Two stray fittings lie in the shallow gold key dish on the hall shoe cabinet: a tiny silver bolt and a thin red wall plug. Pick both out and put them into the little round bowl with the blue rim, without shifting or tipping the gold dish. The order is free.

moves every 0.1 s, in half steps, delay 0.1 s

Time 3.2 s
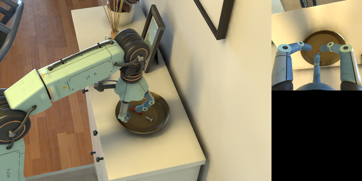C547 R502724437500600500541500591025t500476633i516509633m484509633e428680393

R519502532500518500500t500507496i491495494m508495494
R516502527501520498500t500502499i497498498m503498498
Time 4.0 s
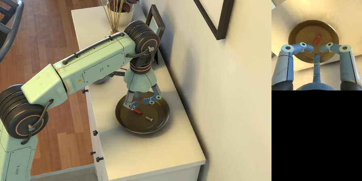C547 R507725445500600500560500580018t500482632i514508632m485508632e437683399

hold
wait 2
R498508501
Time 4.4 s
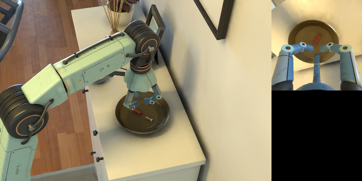C547 R507725445500600500561500580020t500482632i515509632m485509632e437683399

R497518503500498500500
R497534503500496500500
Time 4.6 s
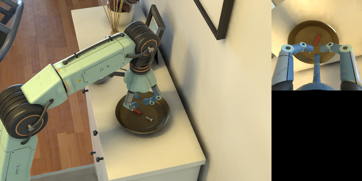C547 R507726446500600500561500580020t500482632i515509632m485509632e437683399

R498546501500496500500
R498544501
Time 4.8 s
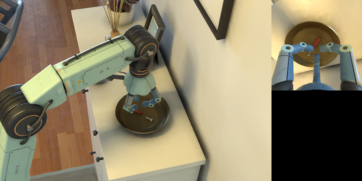C547 R507731446500600500559500581020t500482632i515509632m485509632e436683399

R500534500
R500522500
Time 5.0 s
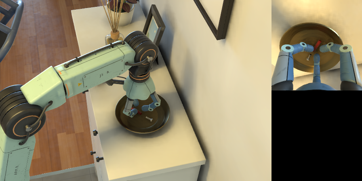C547 R507735446500600500559500581020t500482632i515509632m485509632e436682398

R500514500
hold
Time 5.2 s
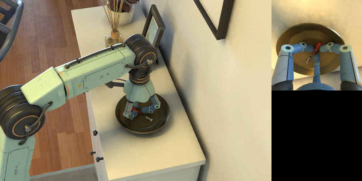C547 R507737446500600500559500581020t500482632i515509632m485509632e435682398

R500502500
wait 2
Rt500505500i496498500m504498500
hold
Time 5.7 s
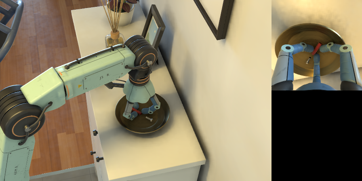C547 R507738446500600500559500581020t500482632i515509632m485509632e435682398

Rt500505500
Rt500499500i501500500
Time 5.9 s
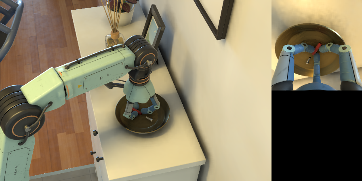C547 R507738446500600500559500581014t500485632i513508632m487508632e435682398

Rt500501499i498498499m502498499
Rt500502498i496497497m503497497
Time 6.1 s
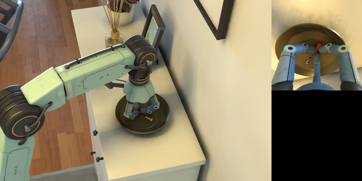C547 R507738446500600500559500581013t500485632i513508632m488508632e435682398

Rt500503498
Rt500504498
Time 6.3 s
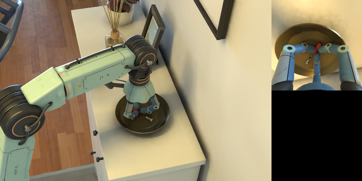C547 R507738446500600500559500581011t500486632i511507631m489507631e435682398

Ri499498499m501498499
Ri499497499
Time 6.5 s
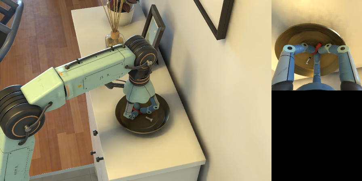C547 R507738446500600500559500581010t500486632i510507631m490507631e435682398

hold
R500496500
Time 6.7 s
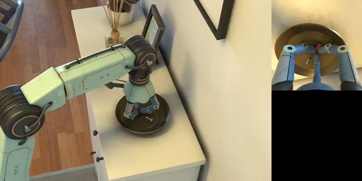C547 R507738446500600500559500581010t500486632i510507631m490507631e435682398

R500490500500498500500
R500480500
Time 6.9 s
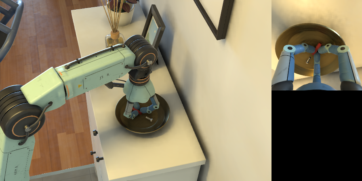C547 R507738446500600500559500581010t500486632i510507631m490507631e435682398

R500474500
R497458503
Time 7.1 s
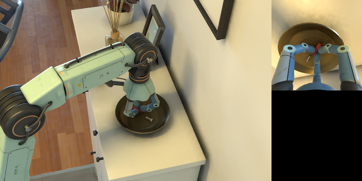C547 R507736446500600500558500581010t500486632i510507631m490507631e435682398

R491438510
R473438530
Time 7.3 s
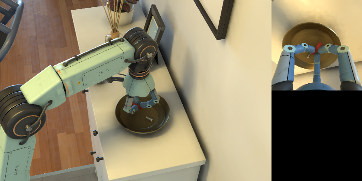C547 R506730447500600500558500581010t500486632i510507631m490507631e436682399

R448462557
R429486574500500500500
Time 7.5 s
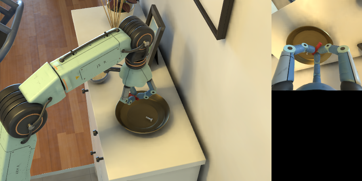C547 R504724449500600500558500581010t500486632i510507631m490507631e436683400

R423496579
R425498580i500496499m500497500
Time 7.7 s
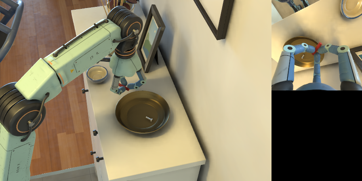C547 R497722457501600500558500581010t500486632i510507631m490507631e434682401

R425500580
R428502576
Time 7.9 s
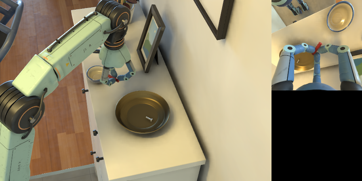C547 R487722468501600500558500581010t500486632i510507631m489507631e433683403

R432506571
R448510557
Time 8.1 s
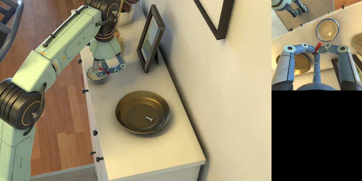C547 R479722476501600499558500581010t500486632i510506631m489507632e433683405

R466514536
R483512516
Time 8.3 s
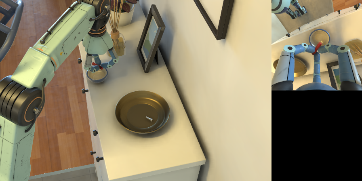C547 R475723480501600499558500581010t500486632i510506631m489507632e433683408

R495506505
hold
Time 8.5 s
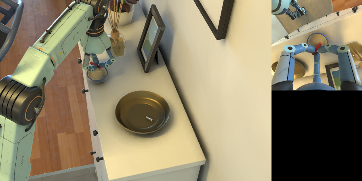C547 R472725482500600500558500581010t500486632i510506631m489507632e432684409

hold
hold
hold
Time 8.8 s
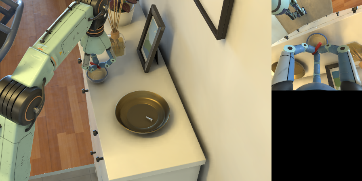C547 R472725483500600500558500581010t500486632i510506631m489507632e432684409

R502506501
R504514499
R504526499
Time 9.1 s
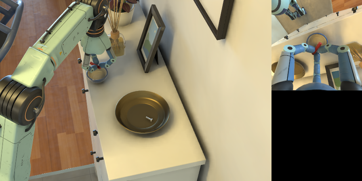C547 R473725483500600500558500581010t500486632i510506631m489507632e432684409

R502532499
R500528500
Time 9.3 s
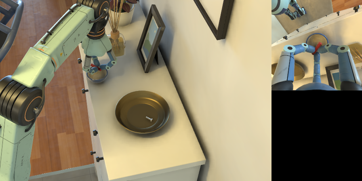C547 R473728483500600500558500581010t500486632i510506631m489507632e432683408

R500520500
hold
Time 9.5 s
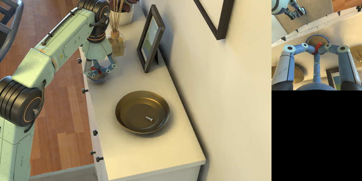C547 R473731483500600500558500581010t500486632i510506631m489507632e432683408

hold
Ri500497500m500496499
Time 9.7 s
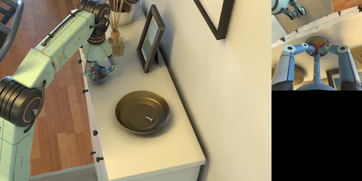C547 R473732482500600500558500581010t500486632i510506631m489507632e432683407

hold
Rt500503498i500498500m500497499
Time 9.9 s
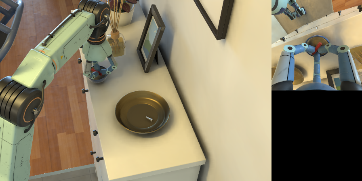C547 R473732482500600500558500581010t500486632i510507632m489507632e432683407

Rt500501499i500499499m500499499
Rt500499500i501500499m499501500
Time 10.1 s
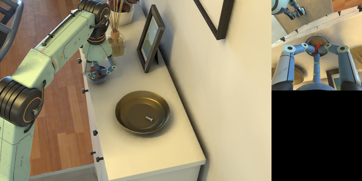C547 R473732482500600500558500581010t500486632i511507632m489506632e432683407

Rt500497500i503502500m497502500
Rt500495500i505503500m495503500
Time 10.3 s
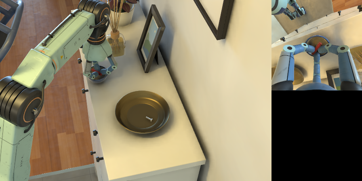C547 R473732482500600500558500581011t500485632i511507632m489507632e432683407

Ri504502500m496502500
Rt500498500i503502500m497502500
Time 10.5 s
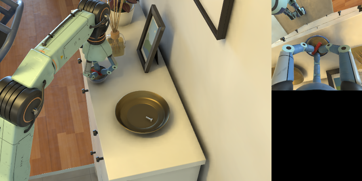C547 R473732482500600500558500581015t500483632i512508632m488508632e432683407

Ri502501501m498501501
Ri502501501
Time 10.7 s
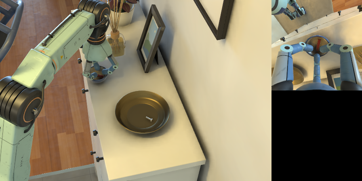C547 R473732482500600500558500581022t500480632i515509632m484510632e432683407

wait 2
R500488500t500502499i499499499m501499499
R502472499t500504499i496497498m504497498
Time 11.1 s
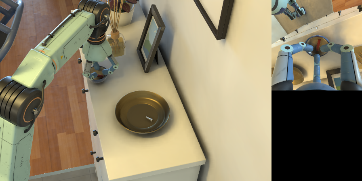C547 R473732482500600500558500581023t500480632i517510632m484510632e432683407

R513454491t500501500i499499500m501499500
R525444476t500502500i497498499m503498499
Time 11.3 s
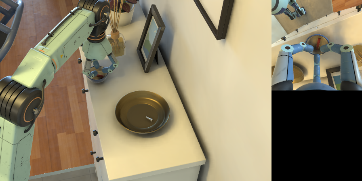C547 R473729482500600500558500581020t500482632i516509632m485509632e432683408

R546460452t500499501i500500501m500500501
R565482432t500502499i497498499m503498499
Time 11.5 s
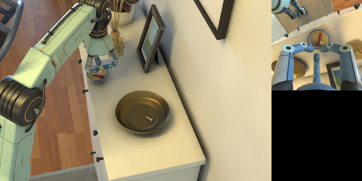C547 R476723480500600500558500581018t500483632i514508631m486508632e433684408

R574496424t500501500i500500501m501500500
R576498425t500500501m499500501
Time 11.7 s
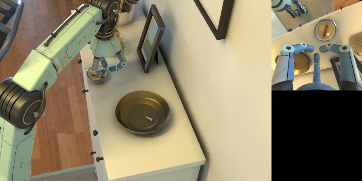C547 R483721473500600501558500581016t500483632i514508631m487508632e434683406

R575500427
R576500425
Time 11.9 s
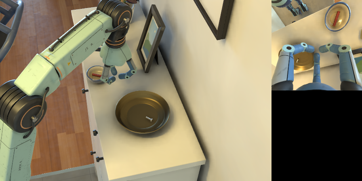C547 R491721465500600501558500581015t500484632i513508632m487508631e435683403

R576500425
R573502426
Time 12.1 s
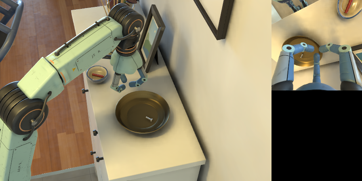C547 R499721456499600501558500581016t500483633i514508632m486508632e436683402

R568504429
R559508439
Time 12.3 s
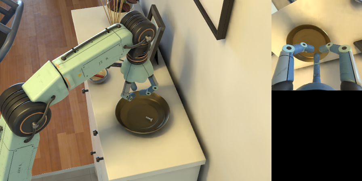C547 R507721448500600501558500581016t500483633i514508632m486508632e439684401

R542514457
R525516477
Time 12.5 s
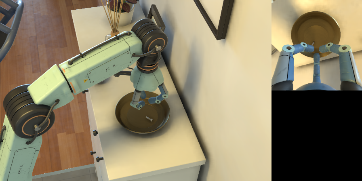C547 R513722441499600501558500581017t500483633i514508632m486508632e441684401

R508512492
hold
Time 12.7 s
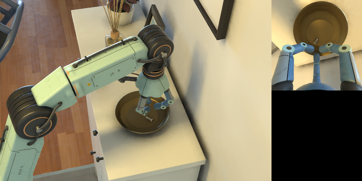C547 R516723439500600501558500581017t500483633i514508632m486508632e442685400

R500500500
hold
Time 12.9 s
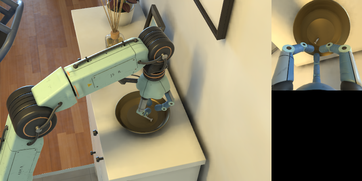C547 R516724438500600500558500581017t500483633i514508632m486508632e442685400

hold
R497508503499498498500
R495520505497496497500
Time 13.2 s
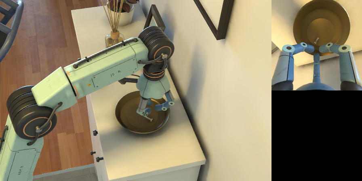C547 R516724438500600500558500581017t500483633i514508632m486508632e442685400

R495538505497494495500
R497550503495492495500
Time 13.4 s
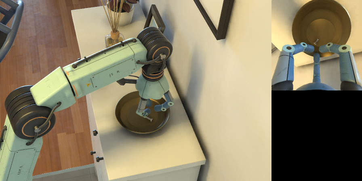C547 R516726439501600499557500582017t500483633i514508632m486508632e441684400

R498548501
R498538499499498498500
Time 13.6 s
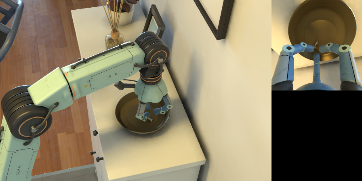C547 R516731439503600497555500584017t500483633i514508632m486508632e439684399

R501526498
R500516500
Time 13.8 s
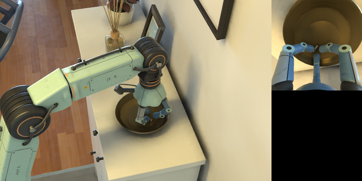C547 R516736439504600497554501584017t500483633i514508632m486508632e438683399

hold
R500502500
